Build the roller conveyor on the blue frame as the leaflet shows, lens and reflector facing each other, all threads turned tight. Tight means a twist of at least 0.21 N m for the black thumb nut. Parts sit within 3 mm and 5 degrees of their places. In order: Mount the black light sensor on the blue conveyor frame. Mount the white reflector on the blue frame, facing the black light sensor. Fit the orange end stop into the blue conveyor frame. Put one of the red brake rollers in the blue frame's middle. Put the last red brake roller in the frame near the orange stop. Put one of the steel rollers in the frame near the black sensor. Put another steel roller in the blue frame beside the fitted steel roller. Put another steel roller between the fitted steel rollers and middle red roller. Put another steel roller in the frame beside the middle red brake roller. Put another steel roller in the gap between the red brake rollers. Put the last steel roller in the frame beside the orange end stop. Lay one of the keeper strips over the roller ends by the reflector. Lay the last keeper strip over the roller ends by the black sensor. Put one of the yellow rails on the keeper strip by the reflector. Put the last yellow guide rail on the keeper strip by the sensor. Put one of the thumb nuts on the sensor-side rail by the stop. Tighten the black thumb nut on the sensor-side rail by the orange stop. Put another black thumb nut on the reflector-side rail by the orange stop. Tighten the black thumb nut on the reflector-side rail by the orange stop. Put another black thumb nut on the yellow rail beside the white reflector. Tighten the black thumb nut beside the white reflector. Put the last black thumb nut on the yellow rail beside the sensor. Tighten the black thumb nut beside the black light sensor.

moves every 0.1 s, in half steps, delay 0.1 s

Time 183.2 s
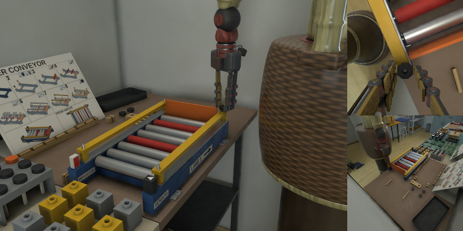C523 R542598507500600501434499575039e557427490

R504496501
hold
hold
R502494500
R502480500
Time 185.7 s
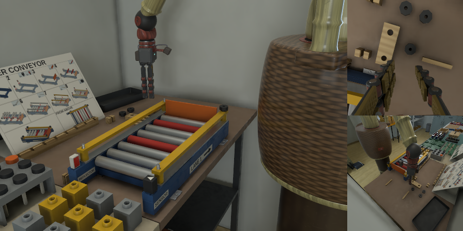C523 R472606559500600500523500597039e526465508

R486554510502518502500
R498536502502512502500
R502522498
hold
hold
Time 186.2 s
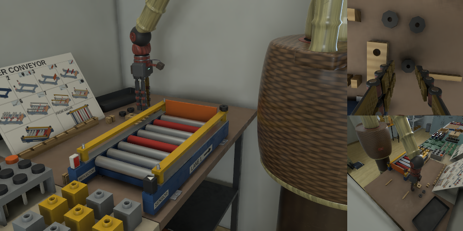C523 R469617562500600500535500594039e524474509

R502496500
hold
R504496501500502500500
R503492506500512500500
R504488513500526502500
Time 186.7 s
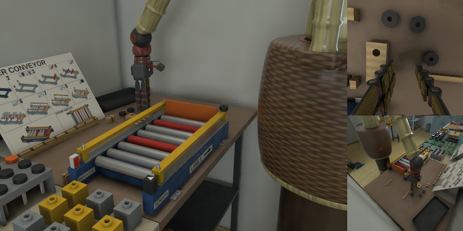C523 R469617562500600500536500593039e525474509

R505488523500540502500
R506490533500550500500
R507494541500560500500
R506496543500564500500
R505498537500556500500
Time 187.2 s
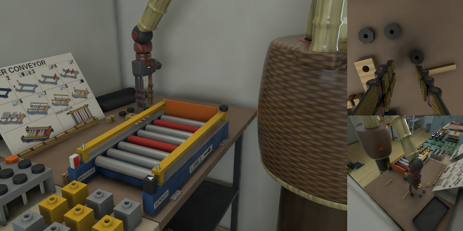C523 R469616569499600500569501572039e526477512

R504498529500542500500
R504502515502526500500
R503504505502512500500
R504504499
hold
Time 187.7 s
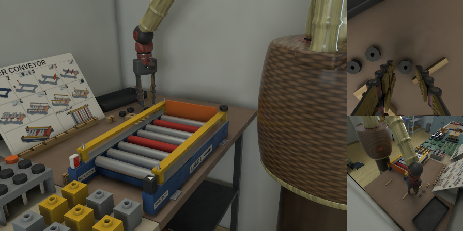C523 R470617576500600500590500544039e527482515

hold
hold
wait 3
R505494497
hold
R502496498
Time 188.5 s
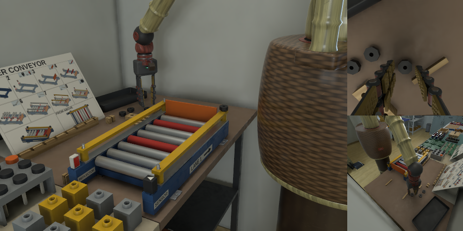C523 R470617576499600500590500544039e527481515

hold
R502500498500502500500
R504508499
R504514499
R504518499
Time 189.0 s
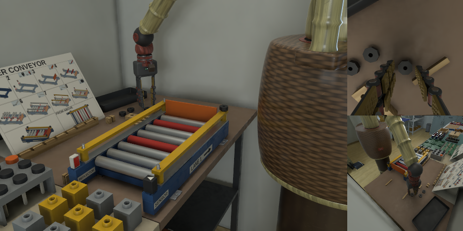C523 R470620576500600500590500543039e527483515

R502514500
R504510499
R502504498
hold
hold
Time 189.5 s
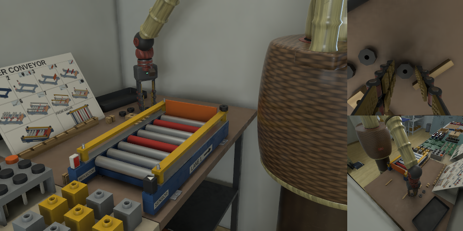C523 R470623576500600500590500543039e526486515

R504494501502502502461
hold
R504496499500500500500
hold
hold
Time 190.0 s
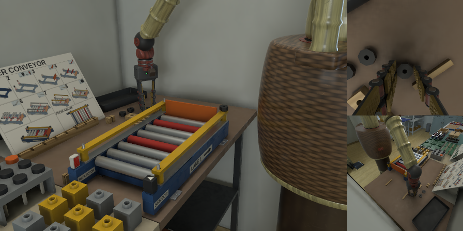C523 R470623576499600501590500543030e527486515

hold
hold
hold
hold
hold
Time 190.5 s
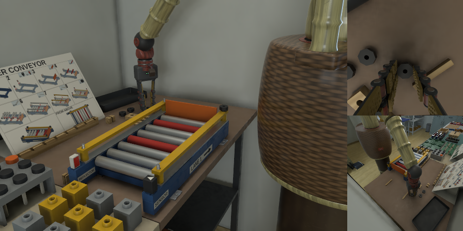C523 R470623576499600501590500543029e527486515

R502482498
R502466498
R505444497500498500500
R510430489498494500500
R513412478500494500500
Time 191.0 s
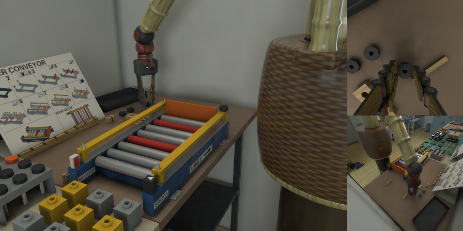C523 R471613575499600501590501545029e528476514

R523406463498494500500
R532414444498492500500
R540430429498492498500
R546448417498492498500
R546462411498492498500
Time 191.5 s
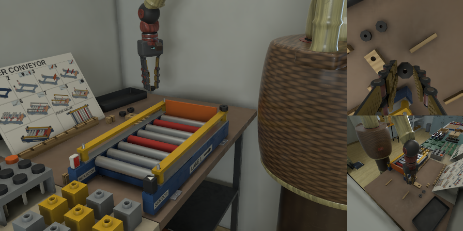C523 R479593559498600502586501551029e533448505

R549478408496494497500
R549488410496494497500
R542498425498494500500
R532506444498496500500
R518514468
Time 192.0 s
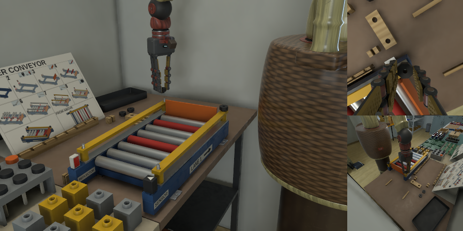C523 R489591538499600501583501555029e536437496

R507516491
R504510499
R504502499500498500500
hold
hold
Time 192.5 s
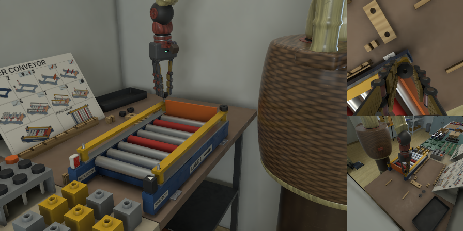C523 R491594536499600500583500556029e536438495

hold
hold
R502500500
R502502500
R502506500
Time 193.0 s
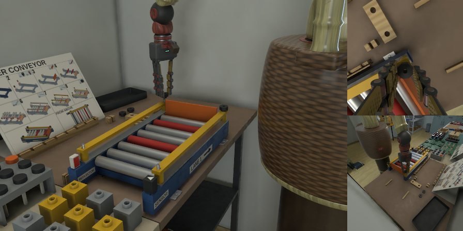C523 R491595536499600500583500556029e536439495

R502508500
R504508499
R504508499
R504504499
hold
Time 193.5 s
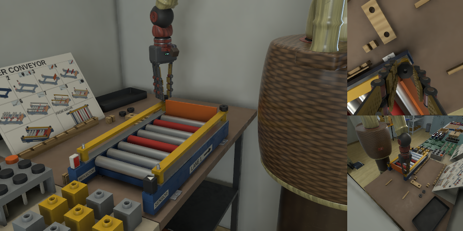C523 R490597536499600500583500556029e535440496

hold
R504500499500544500500
R504498499500588500500
R504498499500602500500
R504496499500604500500
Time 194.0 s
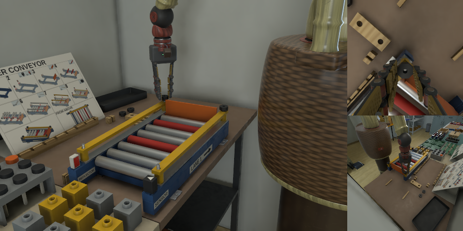C523 R490597536499600500600501508029e535440496

R506496499500606500500
R506496499500598500500
R506496499500562500500
hold
R506496499500504500500
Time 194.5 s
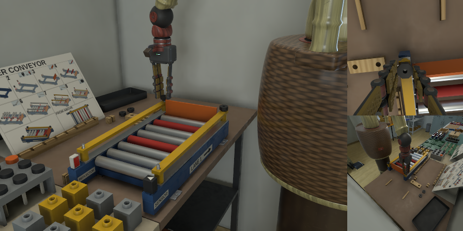C523 R490597536499600501583501444029e535440496

hold
R504496499
hold
hold
hold
R502496498
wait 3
R502496500500500500510
R502496500500500500508
hold
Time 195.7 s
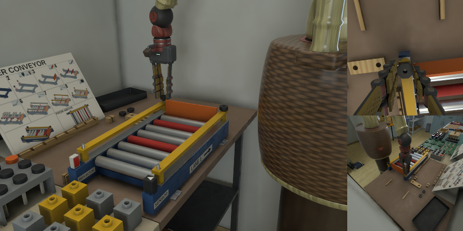C523 R490597536500600501583501444029e535440496

hold
hold
hold
R504496499
R504488499
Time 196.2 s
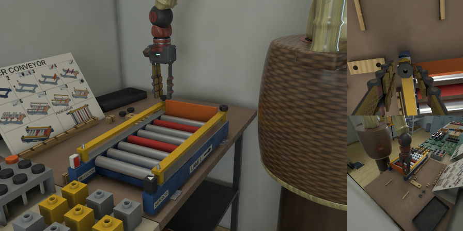C523 R490597536500600501583501444037e534440496

R506474499
R508474503504480503500
R507486509508446503463
R507496511512426504500
R504498515514422504500
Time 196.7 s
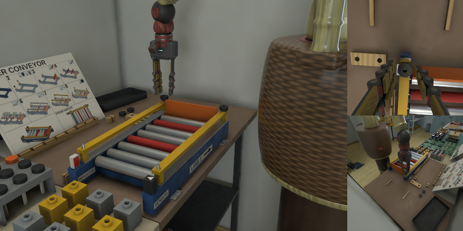C523 R491593537496600505597505475037e537437494

R504496515514420504500
R504496515514420504500
R506496513514424504500
R507496511514426504500
R503498508512440504500
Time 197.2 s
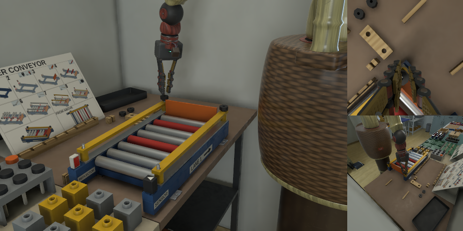C523 R491593541486598512588506547005e540435495

R503500505506470503500
R502504500
R502506500
R502506498
R504502499
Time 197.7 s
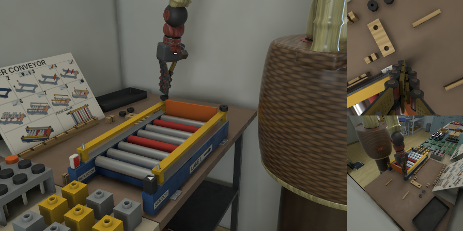C523 R491595542484598513581506559000e541436496

hold
hold
R506502487
R503504474500502500500
R494506469
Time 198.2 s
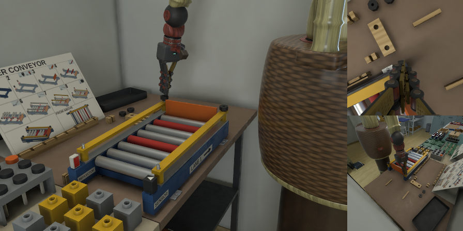C523 R491595540483598513581506558000e540436495

R483504476
R477504491
R475504505
R483504520
R494504529
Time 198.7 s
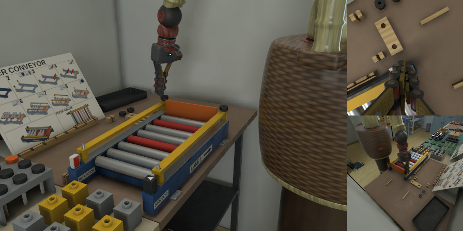C523 R486595539484598513581506558000e537437494

R512504528
R525504522
R534504505
R534504490
R526506475
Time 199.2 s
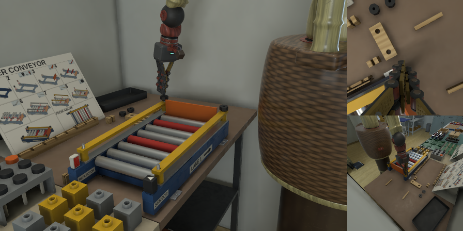C523 R489595543484598513581506558000e539437496

R514506468
R498506467
R485506476
R477504489
R475504505
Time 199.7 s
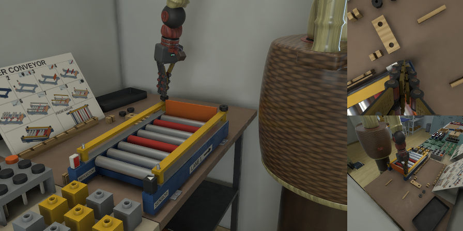C523 R488595537484598513581506558000e538436493

R481504520
R494504529
R512504528
R525504522
R534504505
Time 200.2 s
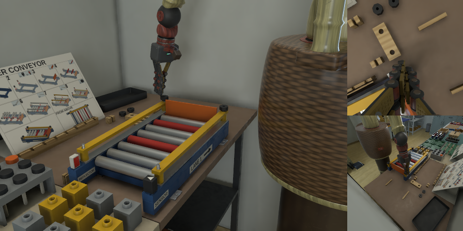C523 R487595543484598512581506558000e539438496

R534504490
R526504475
R514506468
R498506469
R485504476
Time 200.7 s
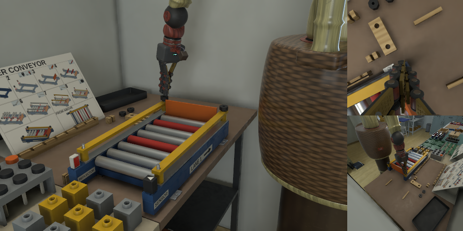C523 R491595539483598513581506558000e539436494

R477504489
R475504505
R481504520
R494504529
R512504528
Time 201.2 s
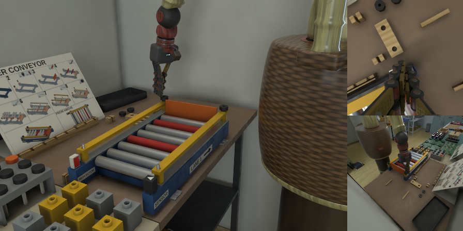C523 R485595540484598512581506558000e537438495

R525504522
R532504504
R534504490
R528504475
R514506468
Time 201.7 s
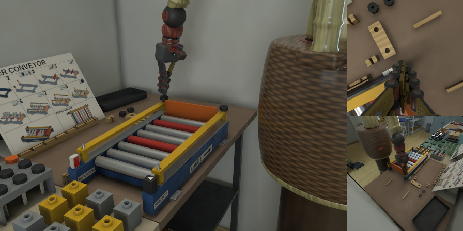C523 R490595542483598513581506558000e540437496

R498506469
R485506476
R475504489
R475504505
R481504520
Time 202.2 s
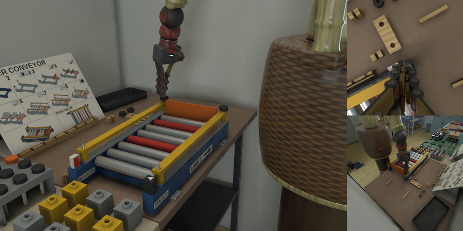C523 R487596538484598513581506558000e537437494

R494504529
R510504528
R525504522
R533504507
R533504492
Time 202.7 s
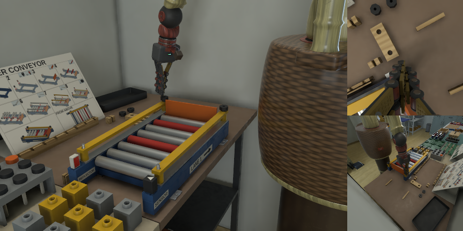C523 R488596543484598512581506558000e538438497

R524504489
hold
hold
hold
R508506483
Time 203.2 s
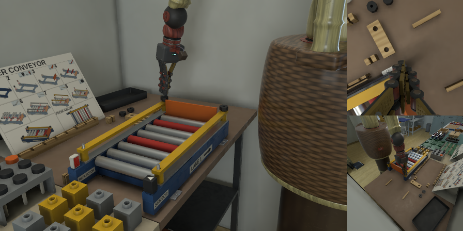C523 R491596543483598513581506558000e540437496

R508506471
R499506466
R485506474
R475506489
R473506504
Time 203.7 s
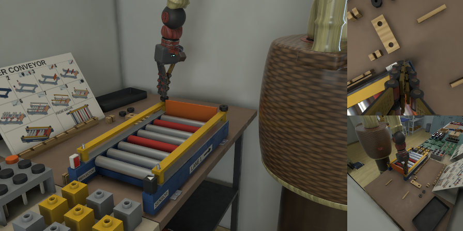C523 R489596537484598513581506558000e538436494

R481506520
R494506529
R512506528
R525506522
R533506507
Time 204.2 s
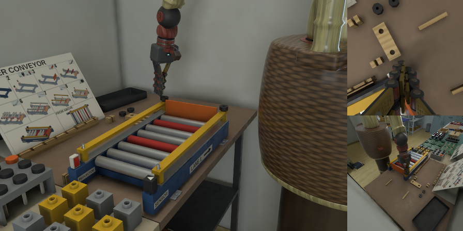C523 R487596543484598512581506558000e538438497

R536506491
R528506475
R515506466
R498506467
R485506474
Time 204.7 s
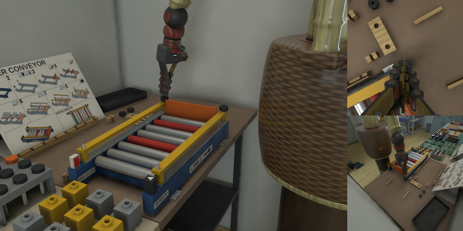C523 R491596539483598513581506558000e539436495

R477506489
R475506505
R481506520
R494506529
R510506530
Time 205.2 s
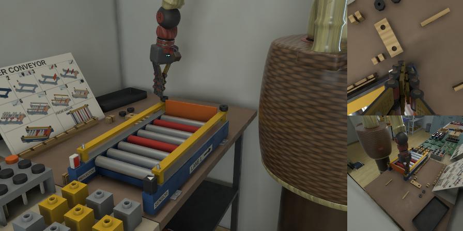C523 R485596540484598512581506558000e536438495

R523506521
R534506505
R536506491
R530506476
R518504468
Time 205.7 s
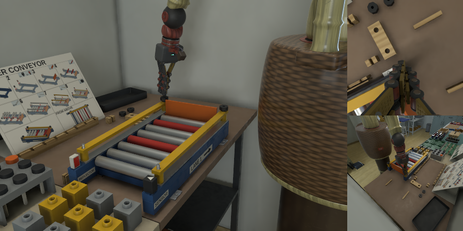C523 R490596543483598513581506558000e539438497

R509496475
R506488485498500498537
R499488494497500494500
R499492496491500489500
R499494494488498486500
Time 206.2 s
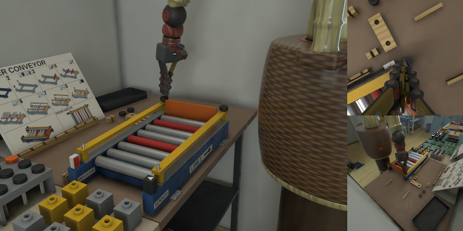C523 R491595538488599510582504558000e538436495

R499494492488498486500
R501496490490500486500
R501496492489500488500
R501496494493500493500
R502496498498500498500
